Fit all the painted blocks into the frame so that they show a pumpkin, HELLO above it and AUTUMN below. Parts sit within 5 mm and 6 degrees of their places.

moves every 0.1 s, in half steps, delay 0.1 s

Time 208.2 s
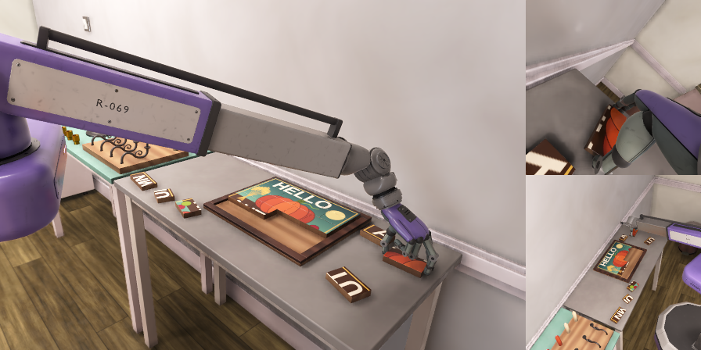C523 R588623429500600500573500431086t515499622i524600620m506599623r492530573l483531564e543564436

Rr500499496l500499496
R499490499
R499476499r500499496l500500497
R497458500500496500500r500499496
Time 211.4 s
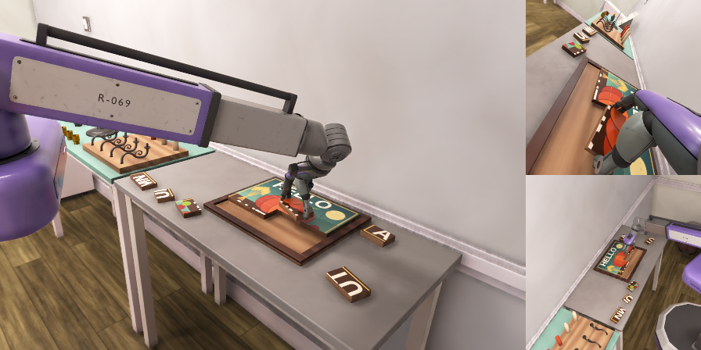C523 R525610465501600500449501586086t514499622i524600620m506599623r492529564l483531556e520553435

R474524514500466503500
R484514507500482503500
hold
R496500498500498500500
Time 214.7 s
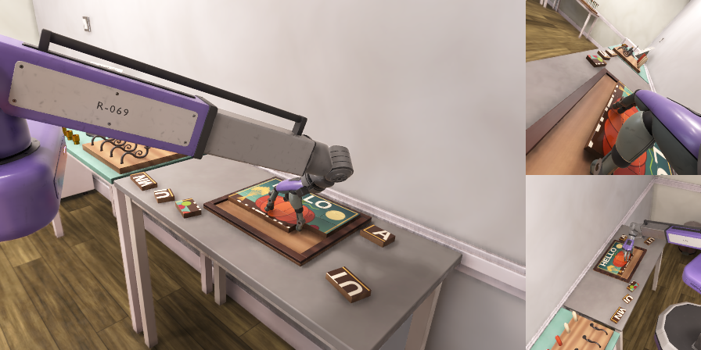C523 R520619468491599508432488572093t515493622i524601620m506602623r492530572l482531565e525564437

R493462501500496500500r500501503l500501503
R480458505500488500500r500501503l500501502
R456462512499474499500t500504500i500497501m500497500l500502503
R426464521499458496500t500507500i500494502m500493500
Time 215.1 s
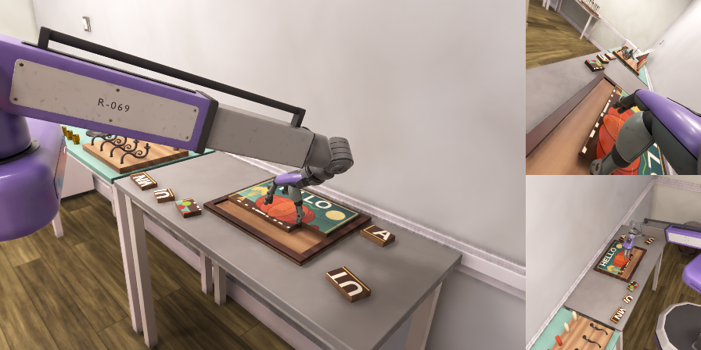C523 R518613469491599508428488569093t515493622i524601620m506602623r492532577l482531568e523557439

R397472532499444496500t500510500i500491502m500490500
R376482538497432494500t500511500i500490502m500489500
R365490541497426494500t500511500i500490502m500489500
R359494543497422494500t500507500i500492501m500495500
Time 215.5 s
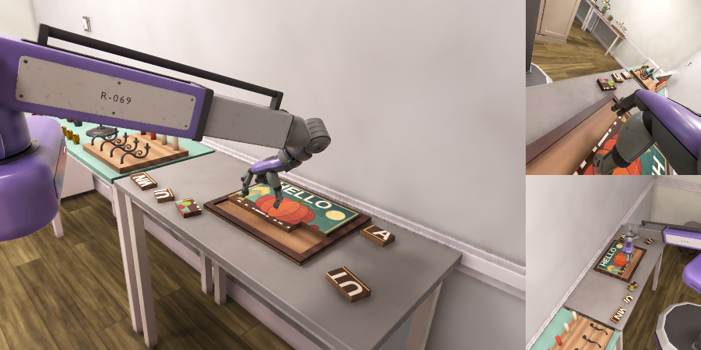C523 R498608475493600503407492537072t515504622i524591622m506591623r492532578l482532570e506552456

R359500543497422494500t500501500m500495500
R359508543500422494500t501500500
R366518539500426494500t500501500
R379526535502432496500t500503500
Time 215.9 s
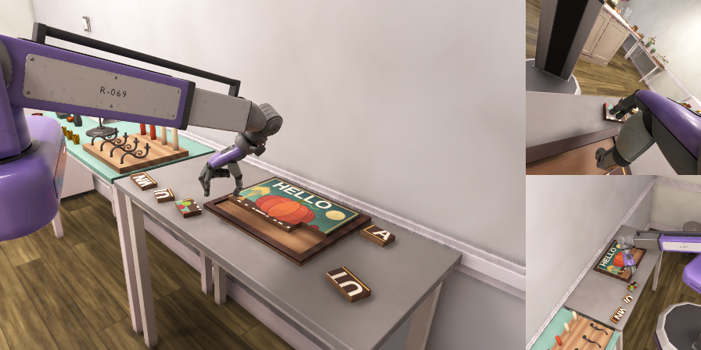C523 R471609483497600500401497486062t515508622i524584623m506585623r492532578l482532570e480552475

R405530528503446497500t500504500i499498500m500497500r500499499
R435526518501462499500t500501500i499500500m501500500r500499500
R464516509501480499500m500501500
R483506502i500501500
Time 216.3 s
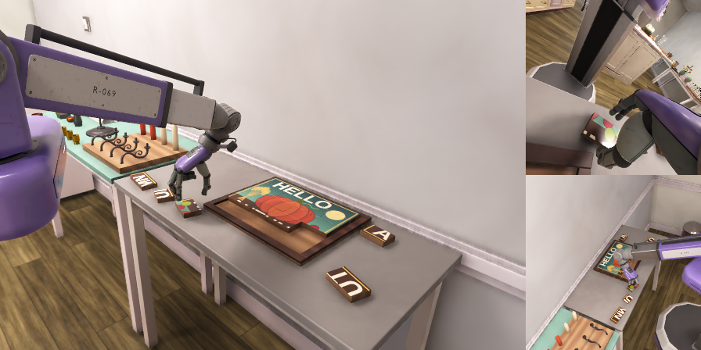C523 R455614489500600499411500454057t515511622i523584623m506583623r492531578l482532570e464556485

R494500500501498501500
hold
hold
R501510499500502500500
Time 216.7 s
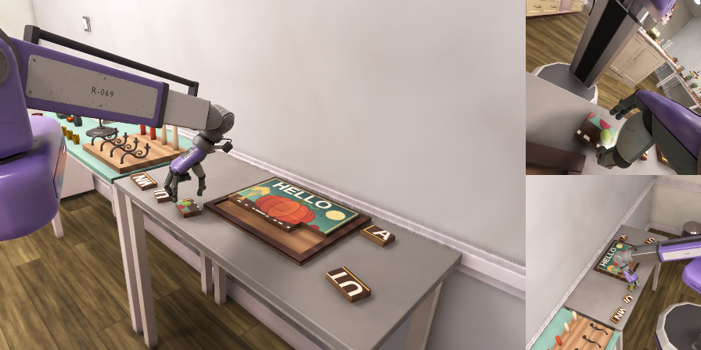C523 R453615489500600500412500452059t515510622i523584623m506585623r492531578l482532570e464556485

R501524499
R501532499
R501532499t500502500m500498500
R501524499t500505500i500497500m500495500
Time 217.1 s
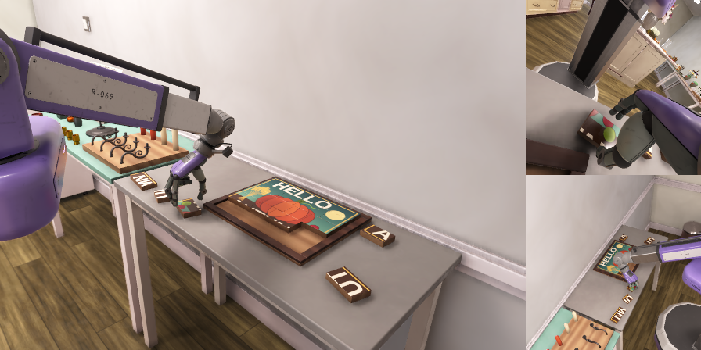C523 R453620489500600500412500453059t515510622i523584623m506585623r492531578l482532570e464561485

R500518497m500495500
R500508497i500497500m500495500
Ri500497500m500495500
Rt500501500i500497500m500495500
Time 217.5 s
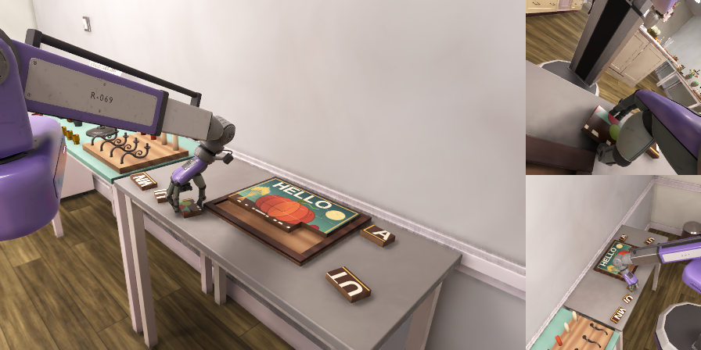C523 R454623489500600500412500453050t515515622i523581623m506579623r492531578l482532570e464563485

Rt500497500i500497500m500500499
Ri500497500m500501500
Ri500496500
Ri500495500
Ri500494500
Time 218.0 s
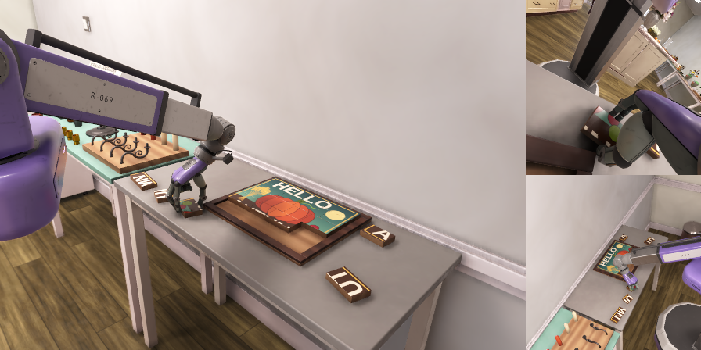C523 R454623489500600500412500453051t515512622i523577623m506579623r492531578l482532570e464563485

Rt500502500i500498500m500498500
Rt500508499i500497499m500496499r500500498l500500499
Rt500513498i500495499m500494498r500499496l501499496
R499490499t501514498i499492499m500494498
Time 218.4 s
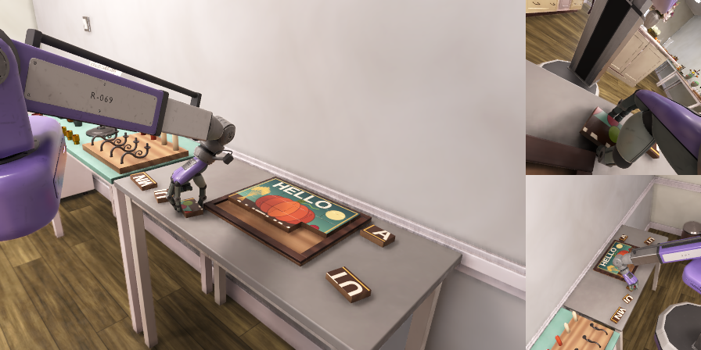C523 R454623489500600500412500453048t515513622i524576623m506577623r492531578l482532570e464563485

R499476499t501512498m500495499r500499496l502499496
R503458497500504500500t501512498i499490499m500494499r500499496l502500496
R510446493500510500500r500499496
R524444488500522500500r500499496l501499496
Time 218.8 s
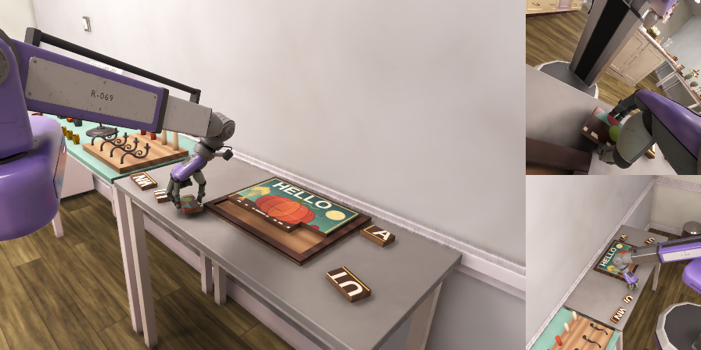C523 R454618489500600500411500454046t515514622i524575623m506576622r492530573l483531564e465557484

R539448483500538500500i499491499r500499496l500499496
R553462477500552500500
R564474472500564500500t502512498r500499496l500500497
R569488468500568500500r500499496
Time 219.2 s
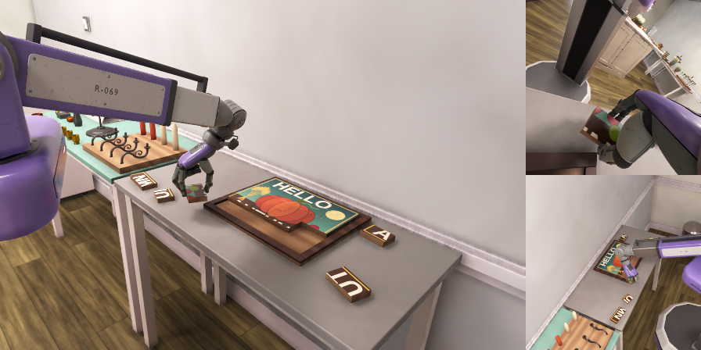C523 R462609486500600500402500480046t515514622i524575623m506576622r492529569l483530560e476550474

R570494466500570500500
R571498468500570500500m500495499r500500497l500501499
R571498468500572500500
R571498468501570499500
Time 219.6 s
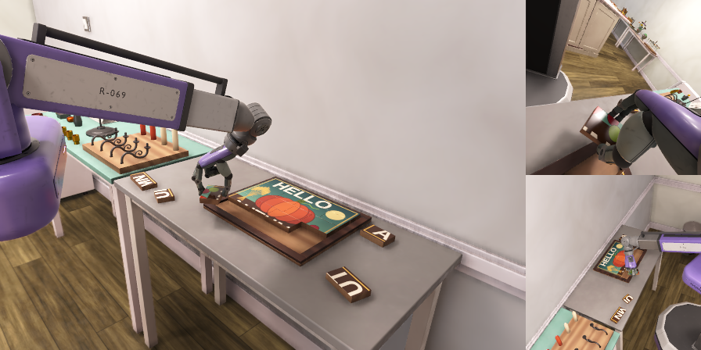C523 R476608480499600500404499527046t516514622i524575623m506576622r492528566l483531557e488550458

R569498468500570497500r500501497l501500500
R569500468500570497500
R569500468500570500500
R571498468501570499500
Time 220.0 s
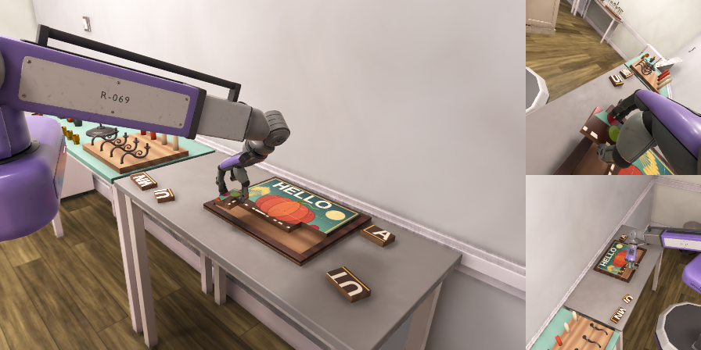C523 R489608474499600500427500568046t516514622i524575623m506576622r492529564l483531556e494550442

R571498468500570497500
R571498468500572497500
R571498468499572499500
R570498469499570499500
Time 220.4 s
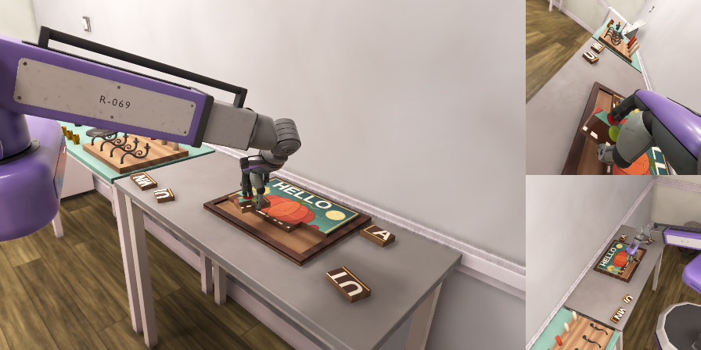C523 R503608468499600500466500594046t516514622i524575623m506576622r492529564l483531556e496550430

R570498469500570497500
R570498469500570497500
R570498469500570497500
R570502469499570499500
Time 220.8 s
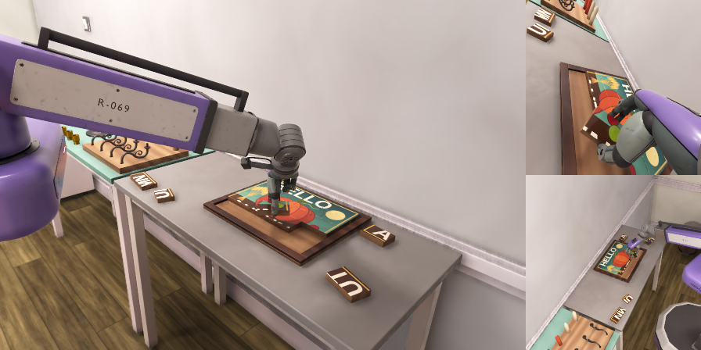C523 R517608462499600500513500599046t516514622i524575623m506576622r492529564l483531556e496549423

R570508469499572499500
R566518470499568499500
R559526474500560497500
R547528480500548497500
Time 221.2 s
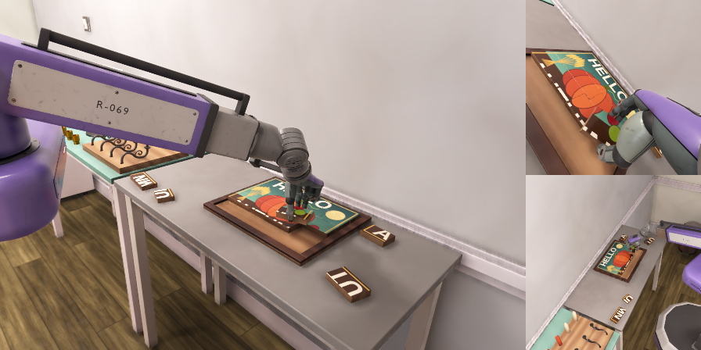C523 R530610456498600500556501583046t516514622i524575623m506576622r492529564l483531556e497552421

R531522487497532497500
R517514492497518497500
R507506496499508499500
hold
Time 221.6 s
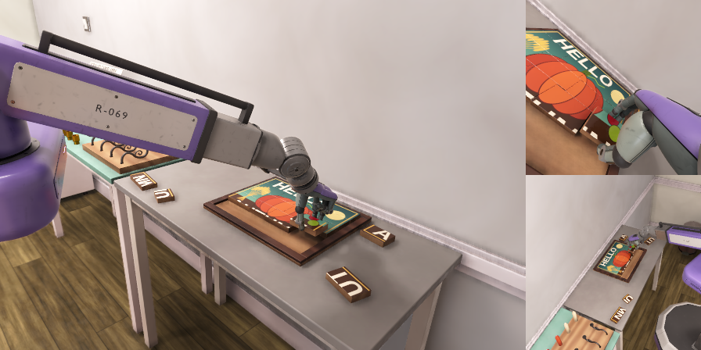C523 R536614454499600500572500569046t516514622i524575623m506576622r492529564l483531556e498555422

hold
hold
R494508494503500494500
R490518490506502492500
R490520490507502490500
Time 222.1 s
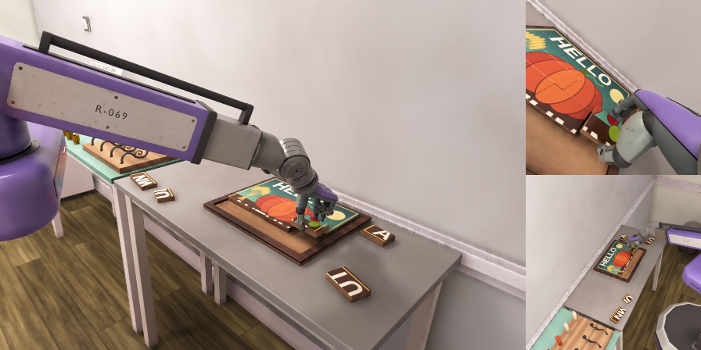C523 R536615454500600501572499569046t516514622i524575623m506576622r492529564l483531556e497556422

R494514494509500492500
R496508498506500494500
R496504501503500497500
R494502500506500494500
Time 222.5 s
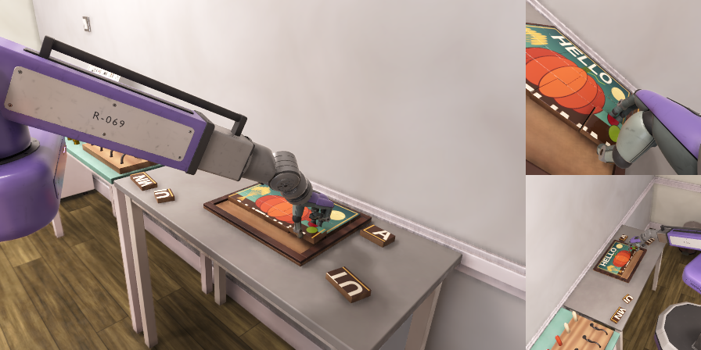C523 R535618453506600506573492568046t516514622i524575623m506576622r492529564l483531556e494560419

R494502497510500490500
R496504496513500488500
R497504497512500486500t500510498i499493499m500497499
R501504499507500490500t500503500i500498500m500499500r500500499
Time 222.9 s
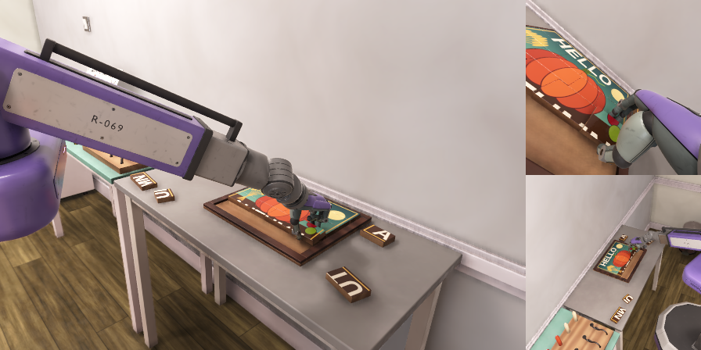C523 R535619453512599512572483568046t516514622i524575623m506576622r492529564l483531556e490563417

R503500500t500499500i500501500m500501500r500499500l501500500
R504500502r499500500l499500500
Rt500499500i500501500m500501500r500501500l499500500
Rt500499500i500501500m500501500r500501500l500500501
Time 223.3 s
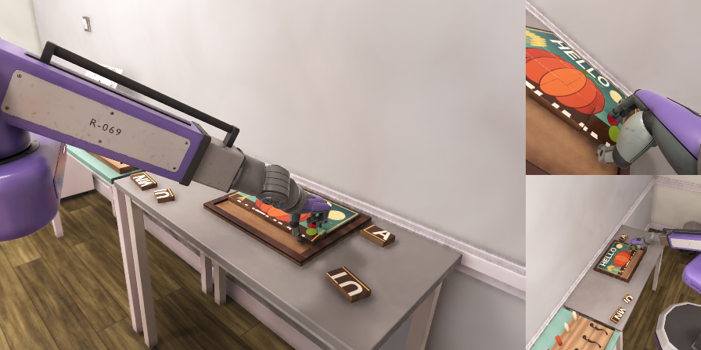C523 R535620453516598514571479567049t516513622i524577623m506577622r492529564l483531556e490564416

R499498499t500497500i500503500m500504500l501500500
R497496497t500495500i500504500m500506500
R494496494t500497500i500504500r500500502l500500502
Rt500501500i500504500r499499505l500500504
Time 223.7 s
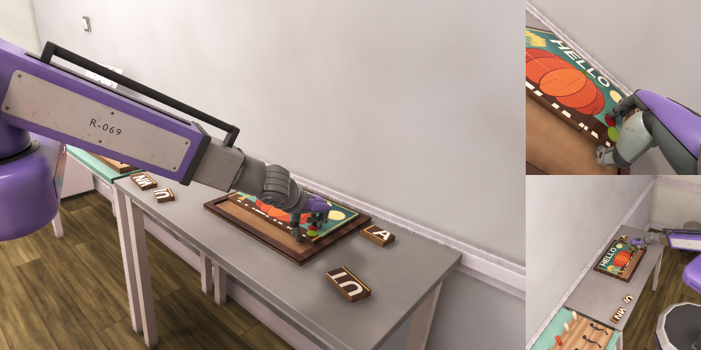C523 R535619453515598514571479567057t516509622i524580623m506581623r493529564l483531556e489564416

R497498497r499499507l500500509
Rt500503500r499499506l500501510
Rr499502508l499501506
Rl499501504
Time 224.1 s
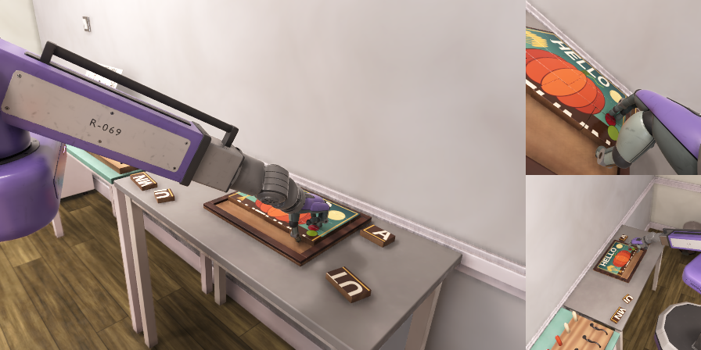C523 R535619453515598514571479567057t515511622i524583623m506583622r492528573l483531565e489564416

R499490499r500502504
R499476499l500501504
R504464499500504500500r500501501
R511458500500512500500
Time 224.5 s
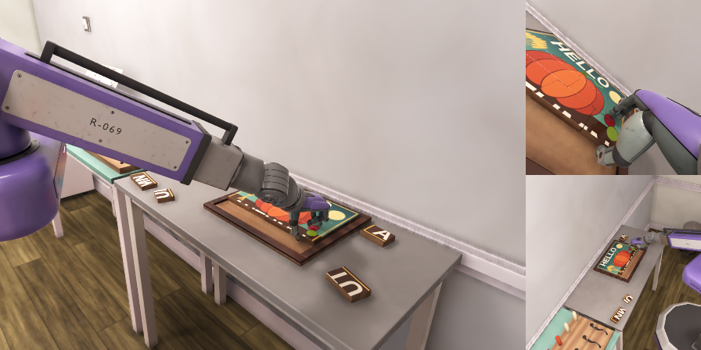C523 R534617453515598514571479567056t516512622i524583623m506583622r491531578l482532569e489561416

R523462501500524503500t499497500i500504500m500504501
R535470502497538506500t499493500i500507500m500508501
R548476504496550507500t500490500i500510499m500510500
R554482507497558506500m500508500
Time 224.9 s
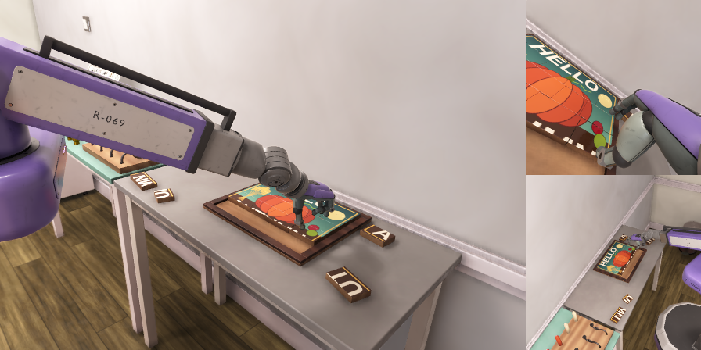C523 R539610453515598510583482553066t515507623i524588623m506588623r491531578l482533570e491555422

R556488504497560506500
R562494504497564506500m500502500
R571496504498574507500i500501500
R578498506498582507500
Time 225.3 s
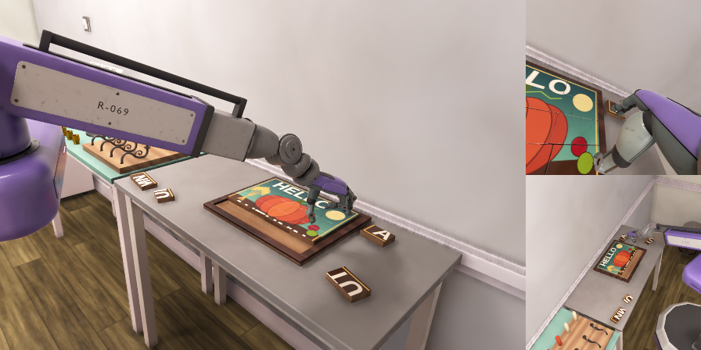C523 R551609454512599503598487516078t515501622i524593622m506594623r491531578l482533570e499553435

R579498505500584508500
R581502503501584510500
R581508503503586511500
R578516503504582510500
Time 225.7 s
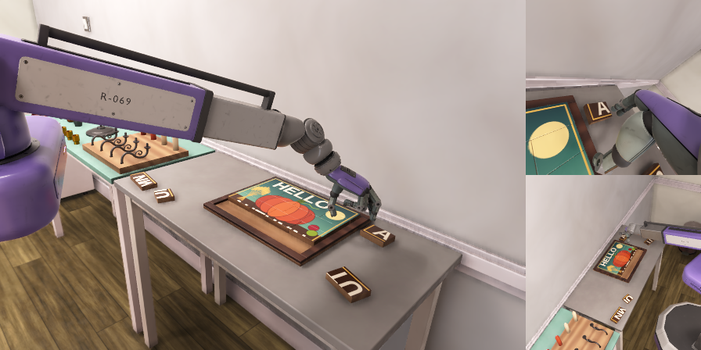C523 R566609455506600498593494463078t515501622i524594622m506594623r491531578l482533570e518553452

R572524503504574507500
R557528501503558506500
R537524501501542504500
R520514500503524503500
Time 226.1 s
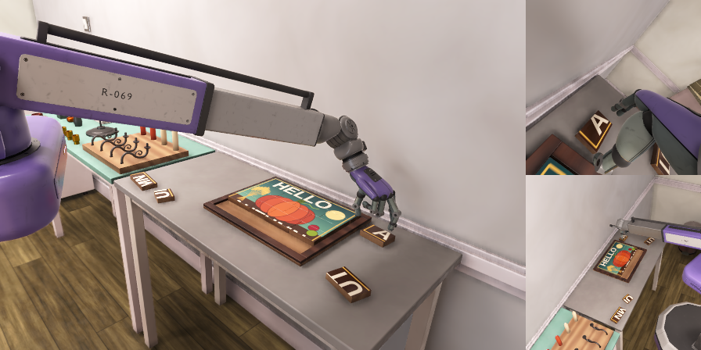C523 R578613456501600499566499425078t515501622i524594622m506594623r491531578l482533570e537557462

R507506499501510501500
hold
hold
R499498499500500500500
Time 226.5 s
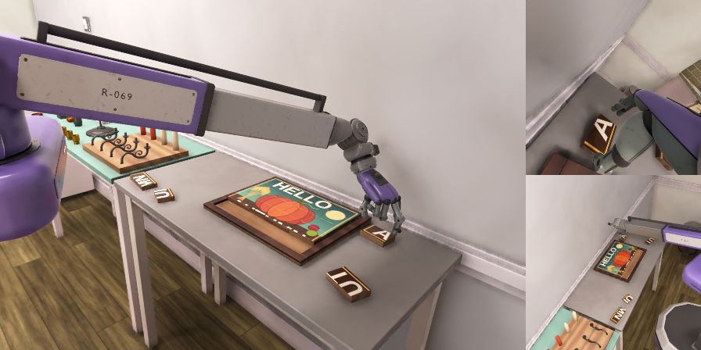C523 R580615456500600500561500421078t515501622i524594622m506594623r491531578l482533570e539558463

hold
R499508499
R500520497
R500530497
R499532496t500501500i500499501m500499500
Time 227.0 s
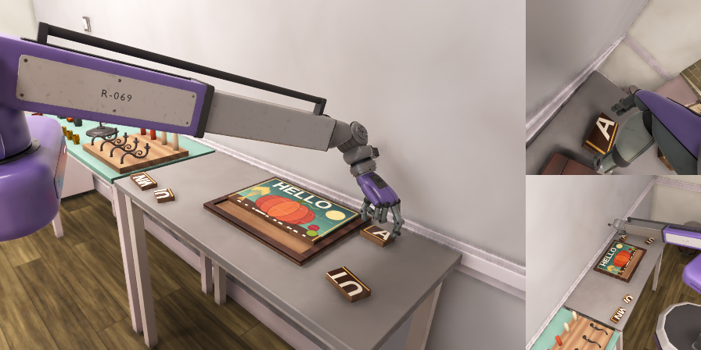C523 R580619456500600500561500420078t515501622i524594622m506594623r491531578l482533570e540561463

R499526499t500504500i500495501m500496500
R499518499
Rt500504500i500495501m500496500
Ri500496501m500495500
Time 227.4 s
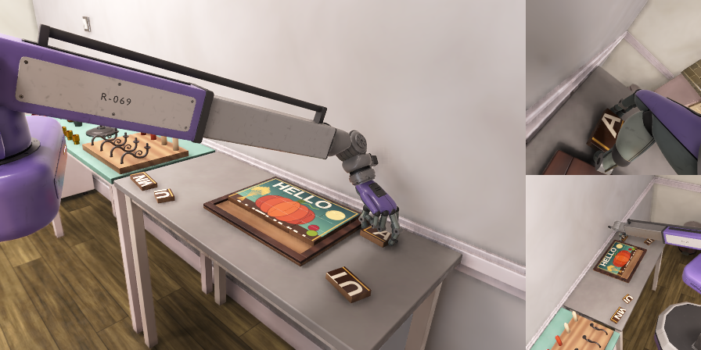C523 R580623456500600500561500420071t516504622i524590623m506591623r491531578l482533570e540565463

Rt499498500i500501500m500495500
Rm500495500
Rt500502500i500501500m500500499
Rt501509500i500498501m500499500r500499498l501499499
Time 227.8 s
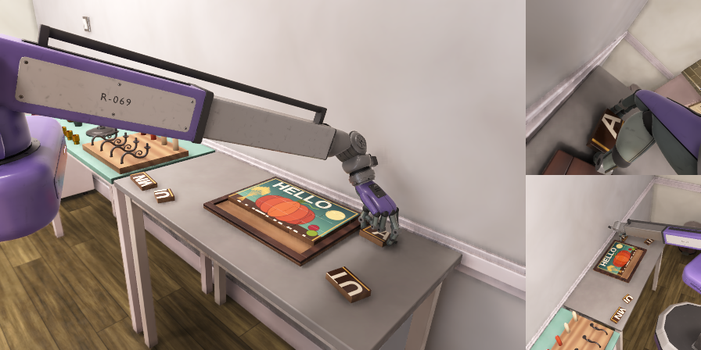C523 R580623456500600500561500420071t515502622i524590623m506587623r491531578l482533570e540565463

Rt501514500i499495501m500497500r500499496l501499497
Ri499495501m500494500l502499496
Rt500512499i499494501m500492499r500499496l502499496
Rm500492499r500499496l502500496
